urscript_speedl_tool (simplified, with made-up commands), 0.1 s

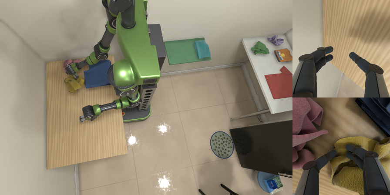R -600 1506 666, 3 100 -2, 76 -3 -65, 23, tips 0 -21 145, 12 19 147, -12 19 146. L -389 1313 191, -60 79 -16, 76 62 21, 40, tips 0 29 146, 12 -28 147, -12 -28 147. Base. Camera 1524, 8 95 29, 100 -9 0

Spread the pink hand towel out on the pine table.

right: speedl(in_tool([0.000, 0.000, 0.000, 0.00, 0.00, 0.00]), a=5)
right: rq_move(226)
right: set_thumb([0.000, 0.010, 0.000])
right: set_index([0.000, -0.010, 0.000])
right: set_middle([0.000, -0.012, 0.000])
left: speedl(in_tool([0.000, 0.000, 0.000, 0.00, 0.00, 0.00]), a=5)
left: rq_move(173)
left: set_thumb([0.000, 0.000, 0.000])
left: set_index([0.000, 0.000, 0.000])
left: set_middle([0.000, 0.000, 0.000])
set_base([0.000, 0.000, 0.00])
